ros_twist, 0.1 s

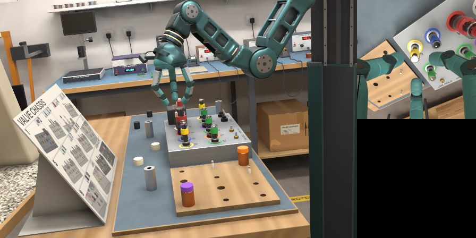R 499 -212 199, -1 0 -100, -97 23 1, 41, tips 0 -29 152, 25 14 153, -25 14 153. Base. Camera 1274 640 452, -65 -71 -26, -71 69 -10

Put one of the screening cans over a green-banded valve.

twist: {linear: {x: 0.223, y: 0.096, z: -0.001}, angular: {x: 0.00, y: 0.01, z: 0.31}}
gripper: {position: 0.041}
thumb: {thumb_x: 0.000, thumb_y: 0.000, thumb_z: 0.000}
index: {index_x: 0.000, index_y: 0.000, index_z: 0.000}
middle: {middle_x: 0.000, middle_y: 0.000, middle_z: 0.000}
cmd_vel: {linear: {x: 0.000, y: 0.000}, angular: {z: 0.00}}
